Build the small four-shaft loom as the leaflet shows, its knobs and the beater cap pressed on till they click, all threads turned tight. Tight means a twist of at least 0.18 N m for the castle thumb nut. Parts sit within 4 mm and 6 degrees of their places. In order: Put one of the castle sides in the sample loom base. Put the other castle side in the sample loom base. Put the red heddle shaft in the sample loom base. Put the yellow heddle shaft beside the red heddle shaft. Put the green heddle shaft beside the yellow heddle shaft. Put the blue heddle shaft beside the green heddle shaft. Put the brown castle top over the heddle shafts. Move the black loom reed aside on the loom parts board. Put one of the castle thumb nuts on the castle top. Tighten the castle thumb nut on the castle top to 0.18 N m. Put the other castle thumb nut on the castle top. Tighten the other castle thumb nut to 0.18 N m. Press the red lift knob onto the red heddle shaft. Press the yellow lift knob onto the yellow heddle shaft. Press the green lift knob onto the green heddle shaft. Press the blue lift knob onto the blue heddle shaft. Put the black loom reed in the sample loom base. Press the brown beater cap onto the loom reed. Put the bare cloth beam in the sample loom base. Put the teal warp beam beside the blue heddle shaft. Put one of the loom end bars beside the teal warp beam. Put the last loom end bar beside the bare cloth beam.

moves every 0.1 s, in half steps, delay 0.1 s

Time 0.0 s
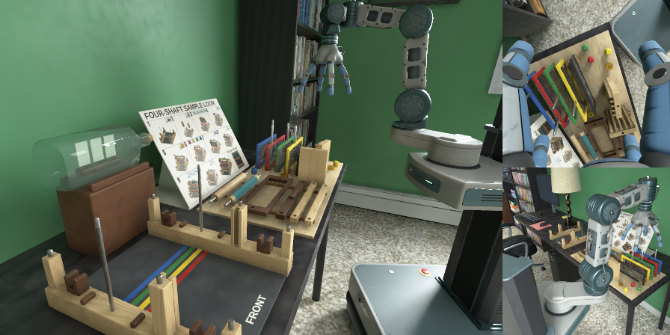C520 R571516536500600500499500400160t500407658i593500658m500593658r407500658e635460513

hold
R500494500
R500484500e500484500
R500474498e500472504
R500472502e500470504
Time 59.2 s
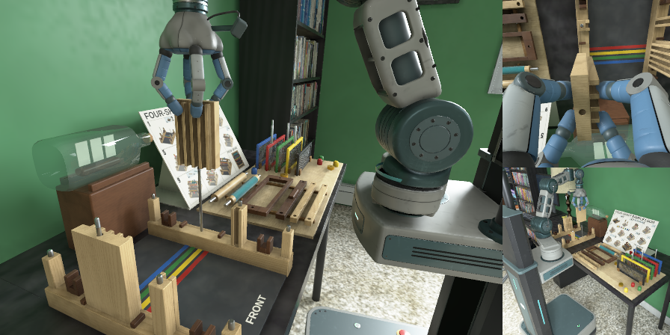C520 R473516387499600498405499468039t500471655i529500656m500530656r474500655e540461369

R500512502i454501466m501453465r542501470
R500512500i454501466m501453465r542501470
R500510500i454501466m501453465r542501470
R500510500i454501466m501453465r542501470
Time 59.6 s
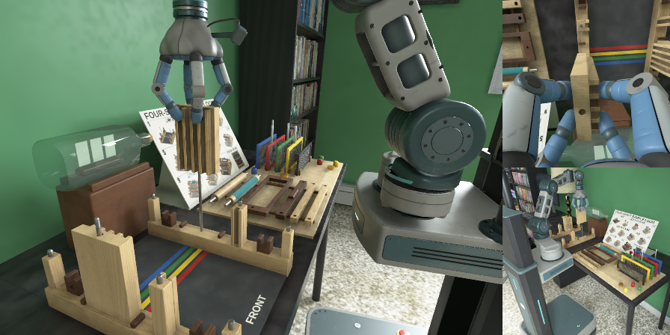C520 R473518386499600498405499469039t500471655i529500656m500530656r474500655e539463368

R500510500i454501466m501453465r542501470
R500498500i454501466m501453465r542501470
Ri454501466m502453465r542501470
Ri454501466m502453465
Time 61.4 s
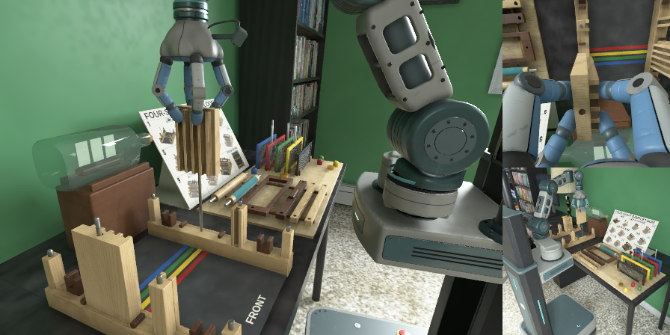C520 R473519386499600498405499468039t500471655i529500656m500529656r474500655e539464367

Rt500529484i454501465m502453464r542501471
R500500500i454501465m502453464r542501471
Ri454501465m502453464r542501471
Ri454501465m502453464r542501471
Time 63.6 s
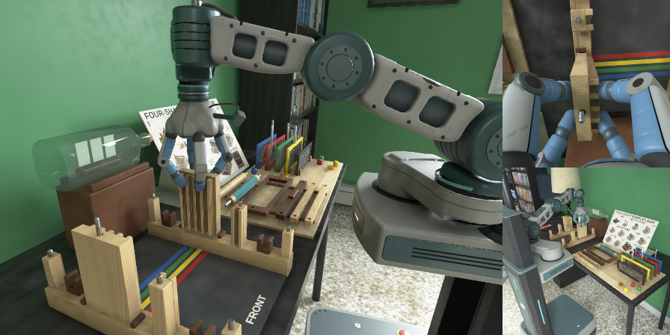C520 R473553386499600498405499469039t500471655i528500656m500529656r474500655e532497364

Rm503452464r541501472
Rm503452464r541501472
Rm503452464r541501472
Rm503452464r541501472
R500502500t500518492i469500482m502468482r527500486
Rt500503499i494500498m500494498r505500498
Rt500498500i502500500m500502500r498500500
Rt500496500i503500500m500504500r496500500
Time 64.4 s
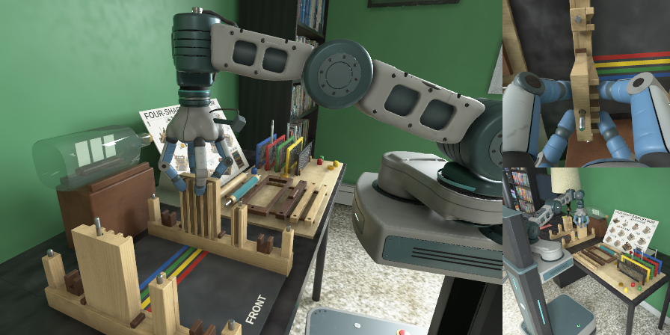C520 R473554386499600498405499469041t500470655i529500656m500530656r473500656e532499364

R500502500t500492500i508500500m500507500r490500500
Rt500490502i510500501m500509501r488500501
Rt500490502i509500501m500510501r488500501
Rt500496501i505500501m500505501r494500501
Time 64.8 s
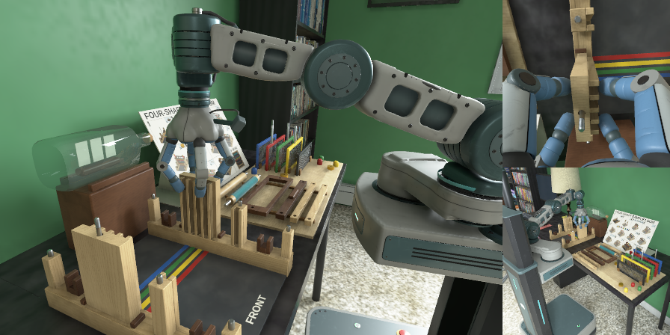C520 R473554386499600498405499468055t500462656i537500656m500537656r464500656e532499364

hold
Rt500501500
R500498500
hold
R500492500
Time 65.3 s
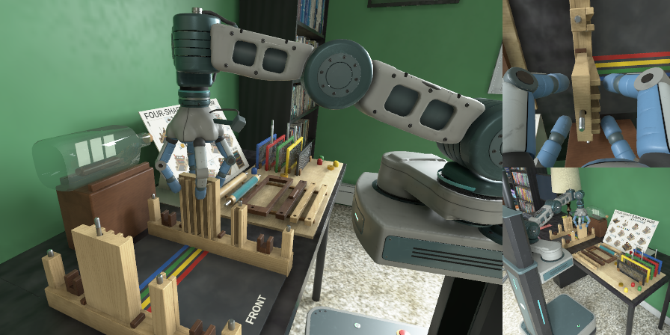C520 R473554386499600498405499469065t500458657i541500657m500542657r458500657e532499364

R500480500
R500460504
R503438510
R509430525t500501500i497500500m500497500r502500500
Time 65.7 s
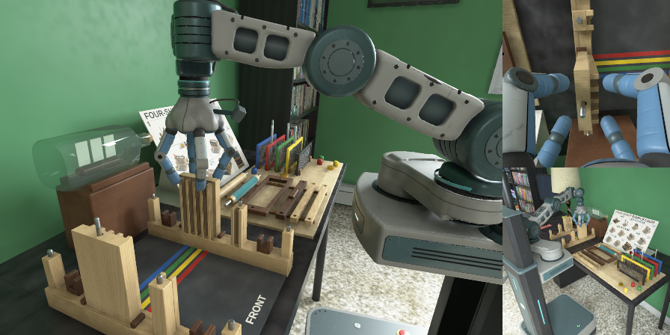C520 R473548387499600499405499468064t500458657i541500657m500542657r458500657e532494364

R520450554t500511497i482500495m500482495r517500495
R530476581500498498500t500502500i497500500m500497500r503500500
R534492599t500513496i480500493m500480493r520500493
R536498604500498500500t500498502i502500502m500502502r498500502
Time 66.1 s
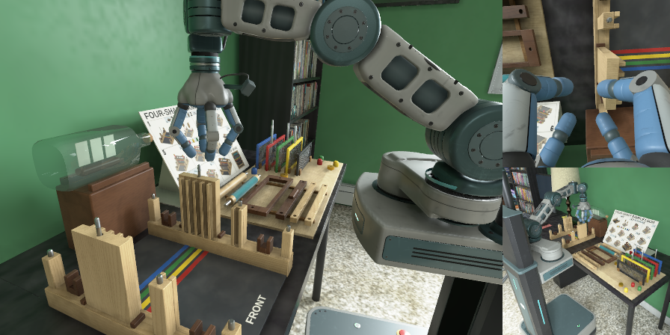C520 R478539399500600498405499468050t500464656i532500656m500533656r467500655e535484369

R538500604t500508498i487500496m500487496r513500496
R538500604502498500500t500496502i505500503m500505503r495500503
R536500604t500506498i492500498m500492498r508500498
R536500604t500497502i505500503m500505503r495500503
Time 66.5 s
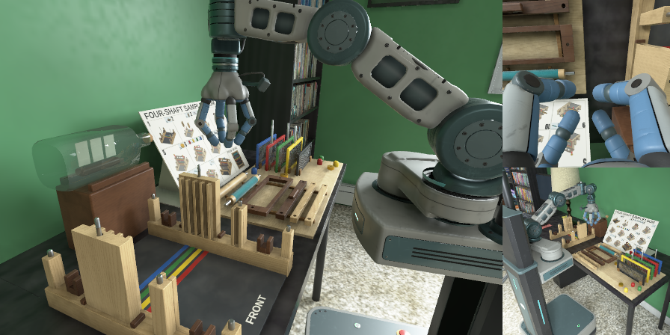C520 R486539422500600499406499466039t500468656i526500655m500526655r474500654e537483380

R536500604t500506498i492500497m500491497r508500497
R537500606500498500500t500498502i505500503m500505503r495500503
R537500606t500506498i491500497m500491497r509500497
R536500604t500498502i506500503m500506503r495500503
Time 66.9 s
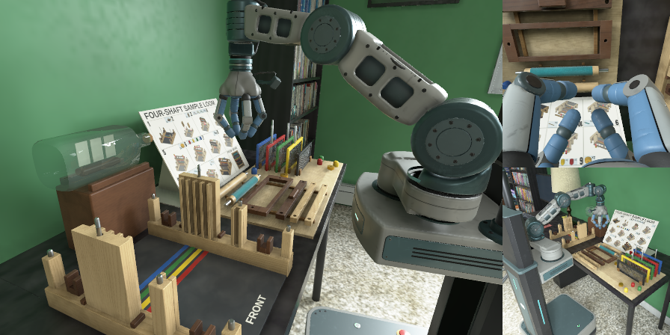C520 R494539444500600498406499466035t500470656i524500655m500524655r475500655e537483392

R536500604502498500500t500503499i495500498m500494498r505500498
R536500604t500512496i483500492m500483492r517500493
R538500604t500501500i502500501m500502501r497500501
R538500604t500505498i492500497m500492497r508500497
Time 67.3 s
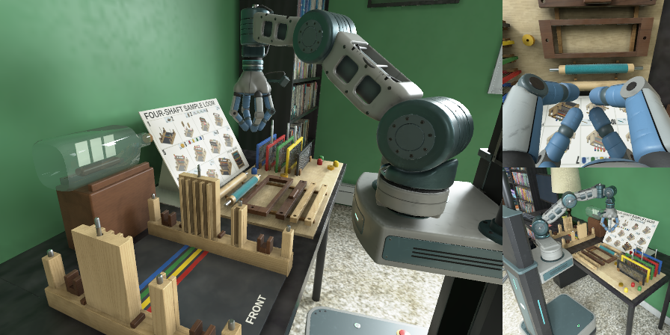C520 R502539466500600499406500465017t500478654i515500652m500514652r485500652e536482405

R536500604502498502500t500494504i511500506m500511506r490500506
R536500604t500499503i506500504m500506504r495500504
R536500604
R537500606t500503501i501500502m500501502r500500502
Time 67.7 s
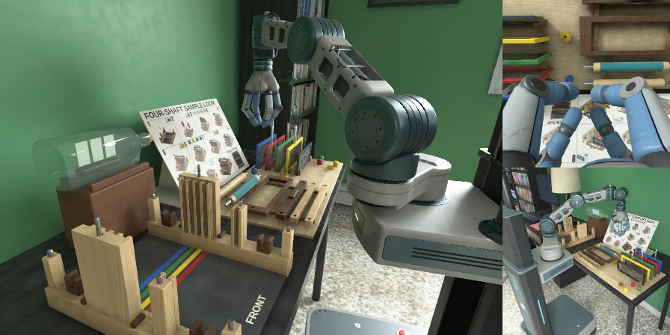C520 R510539488500600499407500464028t500475657i522500656m500522656r478500657e535483421

R539500606t500506497i491500496m500491496r509500496
R538500604502498500500t500515493i478500489m500478489r522500489
R535502597t500503499i495500498m500495498r505500498
R527508579t500511495i484500491m500484491r517500491
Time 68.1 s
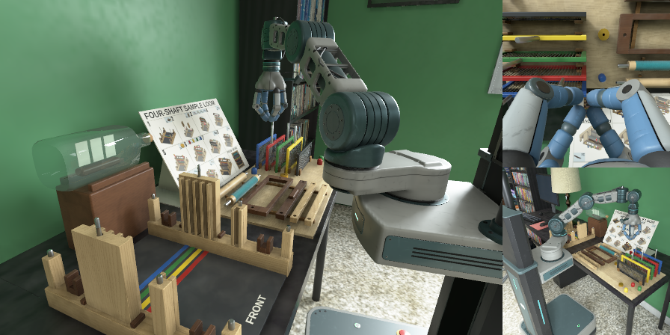C520 R518540510501600499407500463007t500485653i511500652m500511652r489500652e535482439

R518516548t500494504i509500505m500508505r491500505
R506518519t500502499i495500498m500494498r505500498
Rt500494504i509500505m500508505r491500505
R500504500m500506503
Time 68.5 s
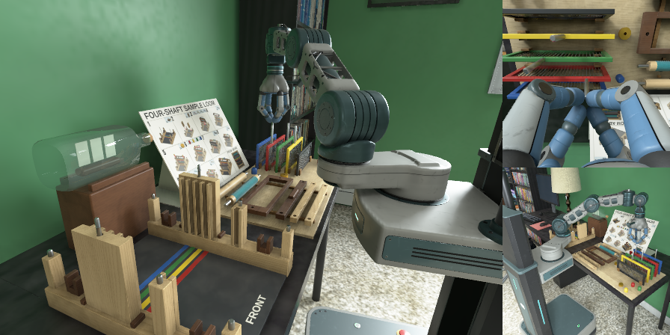C520 R521543519500600500407500462009t500484655i512500653m500512654r488500654e536485449

Rm500507503
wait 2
Rr499500500
R500502500
R498510498
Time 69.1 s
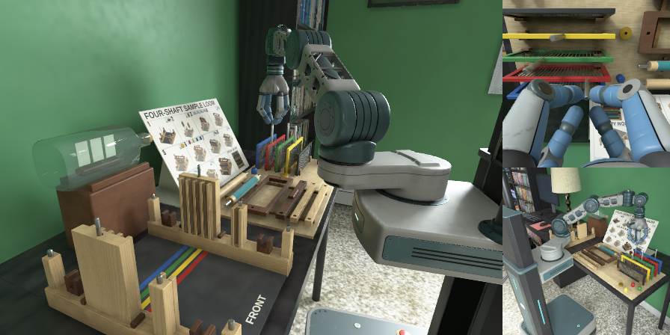C520 R521543519500600500407500463020t500480658i519500657m500519657r481500658e536486449

R498522498
R498532498
R498534498t500505500i495500500m500495500r505500500
R500530500e488540501
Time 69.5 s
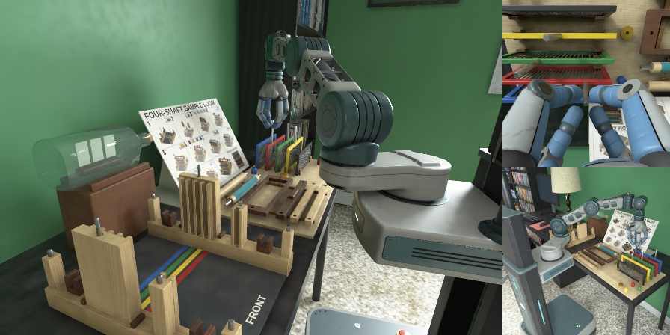C520 R521548519500600500407500463020t500480658i519500657m500519657r481500657e536490449

R500520500t500505500i495500500m500495500r505500500
R498512500t500505500i495500500m500495500r505500500
R500502500500500500500t500505500i495500500m500495500r505500500
Rt500506500i495500500m500495500r505500500
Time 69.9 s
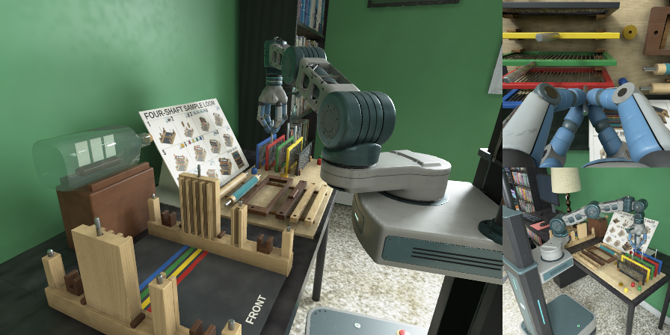C520 R521552519500600500407500463007t500487658i513500657m500513658r487500658e534495449

Rt500501500i495500500m500499500r501500500
Rt500511493i484500490m500484490r517500490
Rt500524483i466500474m500465473r535500473
Rt500529478i460500464m500459464r542500463
Rt500524483i466500472m500465472r536500471
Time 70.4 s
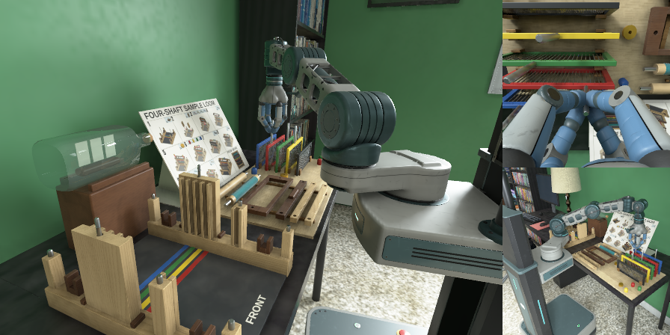C520 R521552519500600500407500463001t500490657i510500657m500511657r489500657e534496449

R500494500
R500478500t500523484
R500454498
R497426494
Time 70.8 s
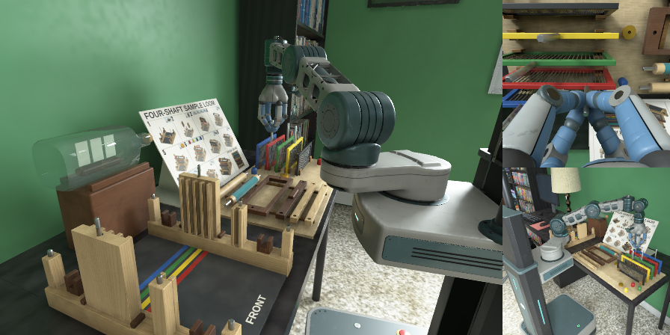C520 R521550519500600500407500463001t500490656i509500657m500510657r489500657e534494449

R496410486
R493408477t500525483i464500470m500463470r538500469
R490416465t500528480i460500465m500459465r541500464
R484426453t500530476i457500459m500456458r544500458
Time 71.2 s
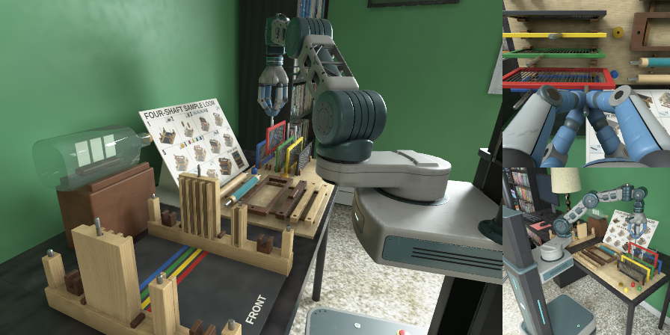C520 R520533516500600500407500463001t500490656i509500657m500510657r490500657e536477447

R481436442t500532475i456500456m500455456r546500455
R478446432
R475456420
R471466409
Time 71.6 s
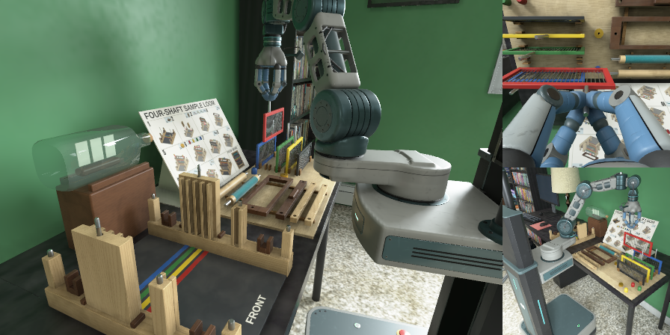C520 R516519504500600500407500463000t500491656i509500657m500510657r490500657e538463436

R466474401
R466480395
R465484391
R463486390
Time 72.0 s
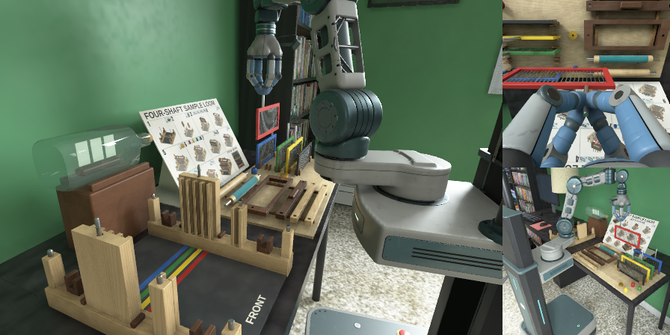C520 R509513484500600500407500463000t500491656i509500657m500510657r490500657e541457419

R463486392e523486435
R465484391e538486449
R465484391e543492457
R465482393e531498458
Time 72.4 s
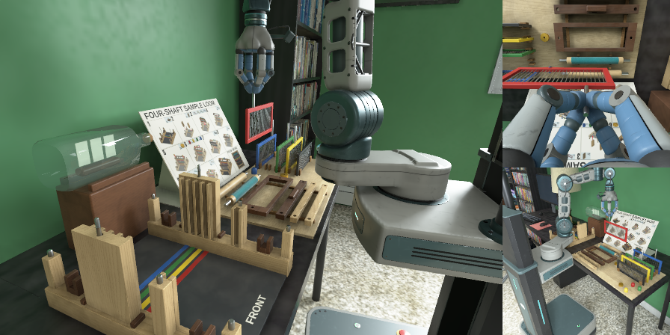C520 R501510460500600501407500463000t500491656i509500657m500510657r490500657e546454405

R465478391
R463480392
R463484392
R463484392
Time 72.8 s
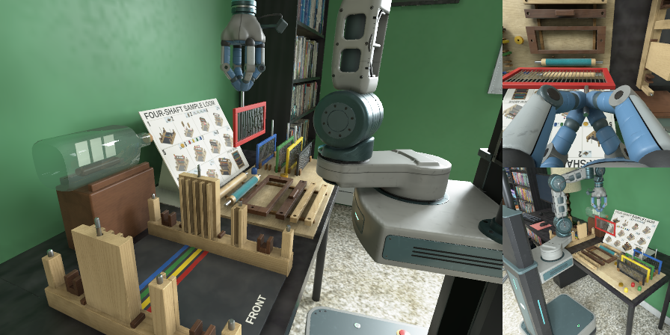C520 R494507437500600500407500463000t500491656i509500657m500510657r490500657e551454395

R463484392
R463484390
R463486390
R465486391
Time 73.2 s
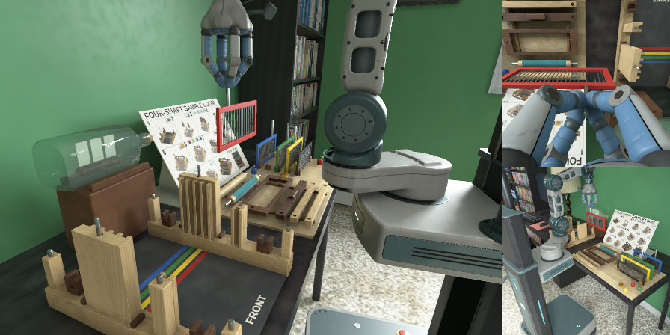C520 R486504414500600501407500463000t500491656i509500657m500510657r490500657e552454389

R463486392
R463484392t500531476m499455456
R463484392
R465484391
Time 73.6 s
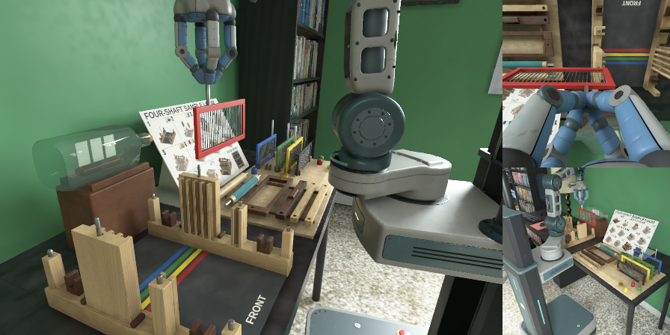C520 R478500391500600501407501463000t500491656i509500657m500510657r490500657e547454384

R465486391
R463486392
R463488394
R466492395
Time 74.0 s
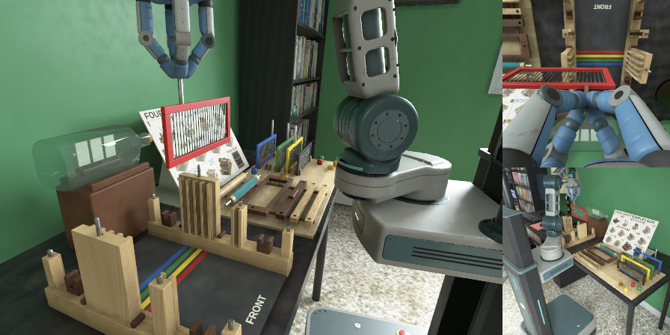C520 R470497367500600501407501463000t500491656i509500657m500510657r490500657e537457376

R469500405
R475514428
R482530452e486516469
R490540469e506504479
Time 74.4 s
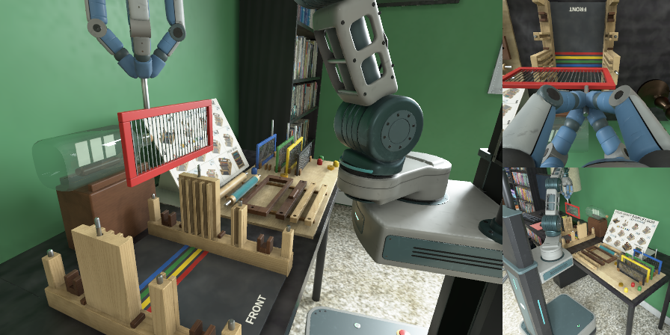C520 R463497348501600501407501463000t500491656i509500657m500510657r490500657e526463367

R494546481e515498488
R497544492e516494496
R498534498
R500516500m499455455
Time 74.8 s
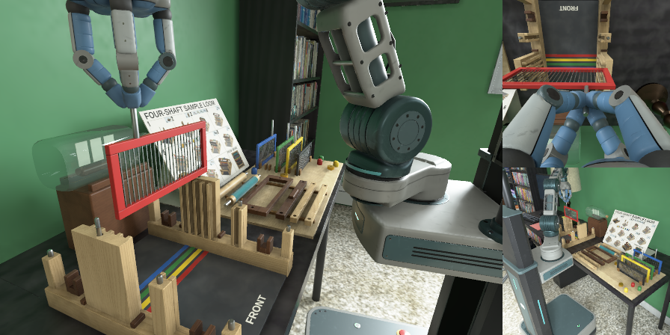C520 R462507343500600500407501463000t500491656i509500657m500510657r490500657e527463364

hold
hold
R500500500
R502506500m499455455r546501454
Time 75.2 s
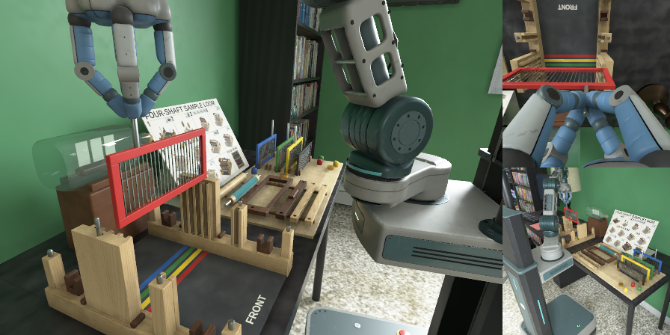C520 R462509343500600500407500463000t500491656i509500657m500510657r490500657e528463364

R502510500502500502500t499530477m499455456
R502510500t499530477m499455456
R500510502t499530477m499455456
R500510502502500502500t499530477m499455456
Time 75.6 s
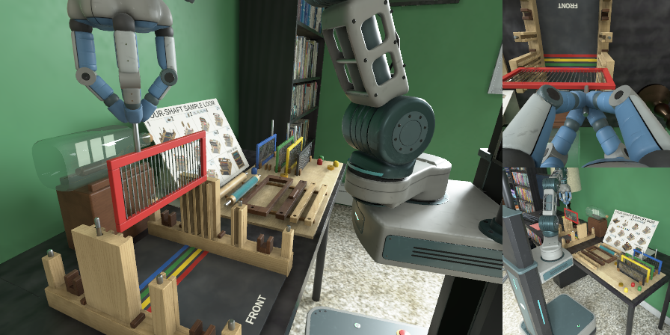C520 R462511343499600501407500463000t500491656i509500657m500510657r490500657e529462365

R502510500t499530477m499455455
R502512500t499530477m499455455
R500512500t499530477m499455455
R500510500t499530477m499455455
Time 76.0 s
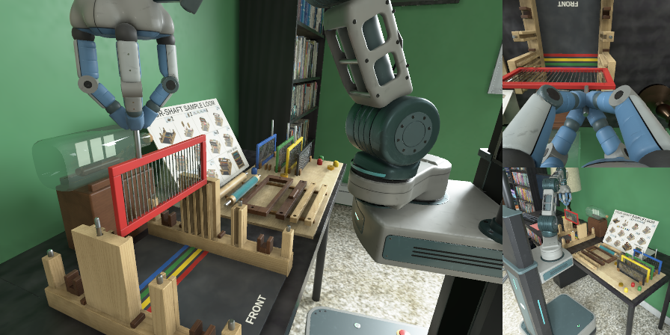C520 R462513343498600502407499463000t500491656i509500657m500510657r490500657e529463364

Rt499530477m499455455
Rt499530477m499455455
Rt499530477m499455455
Rt499530477i456501456m499455456
R500502500t499530477i456501456m499455456
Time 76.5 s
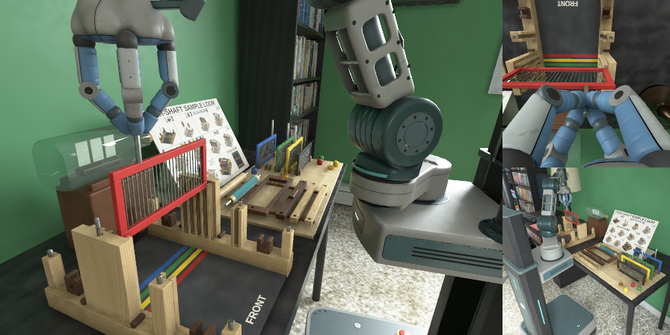C520 R462514343499600502407499463000t500491656i509500657m500510657r490500657e529463364

R500516500t499530477i456501456m499455455
R498536500t499530477i456501456m498455455r546501454
R500558498t499530477i456501456m498455455r546501454
R500572498t499530477i456501456m498455455r546501454
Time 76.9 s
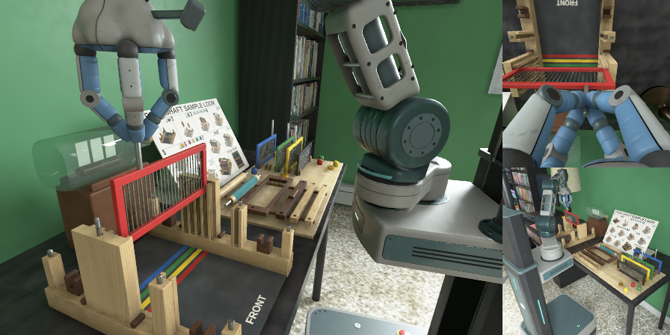C520 R462518343499600502407499463000t500491656i509500657m500510657r490500657e528465363

R502580502t499530477i456501456m498455455r546501454
R500580504i456501456m498455456r546501454
R500572504t499530478i456501456m498455456r546501454
R500558502t499530478i456501456m498455456r546501454
